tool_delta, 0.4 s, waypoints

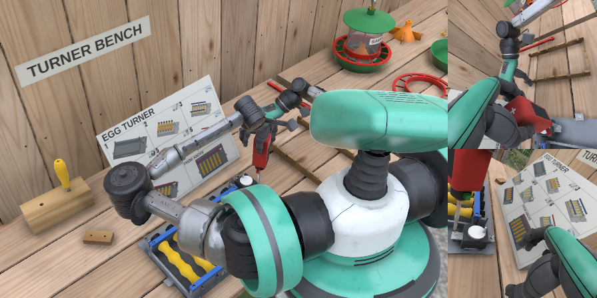R 119 1024 1092, -17 97 -16, -96 -19 -18, 69, tips 15 5 124, 24 89 126, 6 88 125, -10 41 66, -21 39 60. L 115 890 940, 0 100 1, -32 1 -95, 35, tips 15 -22 124, 23 -72 125, 6 -72 125, -10 -43 56, -22 -42 51. Base. Camera 1123, 1 70 72, 100 -1 0

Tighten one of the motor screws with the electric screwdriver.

R500500500500500500501t500500500i500500500m500500500r500500500l500500500 L498503500500500500485t505454479i498526491m500525490r500500500l500500500 B500500500
